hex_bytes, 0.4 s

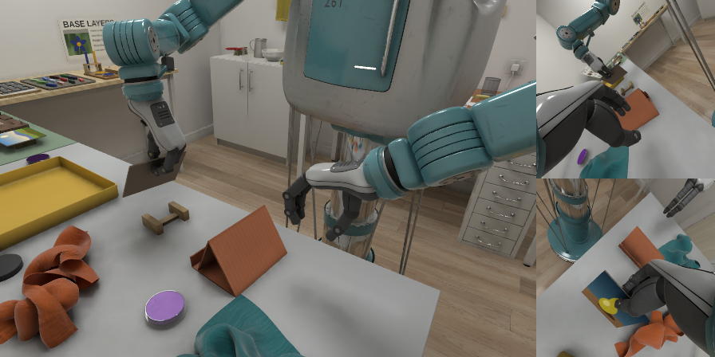R -206 283 580, -38 88 27, 71 47 -52, 0, tips 16 37 124, 20 51 124, 4 50 124. L 80 299 421, -19 97 13, 82 23 -52, 42, tips 14 -18 124, 21 -75 125, 5 -75 126. Base. Camera 420, 1 47 88, 100 -2 0

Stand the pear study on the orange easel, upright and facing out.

8319F36145A77C97CCFF67EC8017FE8008008008008008008008008008008008008DE800800800800800800800800800800800800
